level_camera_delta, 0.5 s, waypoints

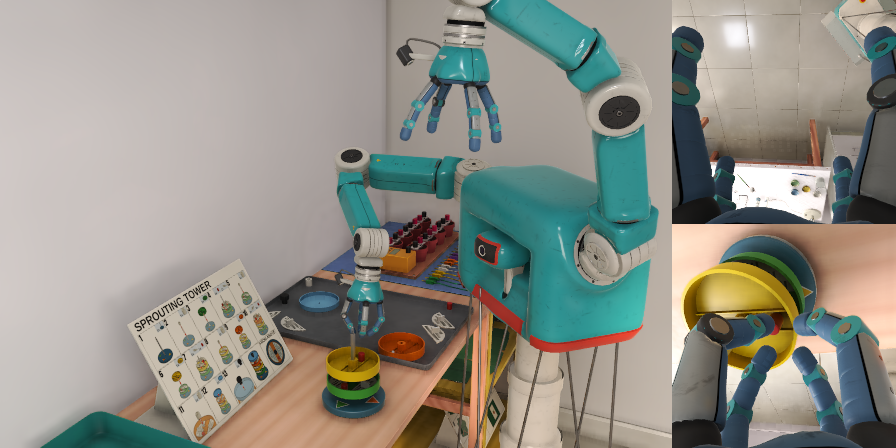R 46 761 1496, -12 98 -17, 99 12 1, 24, tips 0 -19 123, 18 0 123, 0 19 123, -17 0 123. L 167 200 1017, -9 100 -3, -28 0 96, 126, tips 0 73 123, 73 0 123, 0 -73 123, -73 0 123. Base. Camera 916, -1 31 95, 100 2 0

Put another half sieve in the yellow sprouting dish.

R471504564499566486499t500500500i500500500m500500500r500500500 L500500500
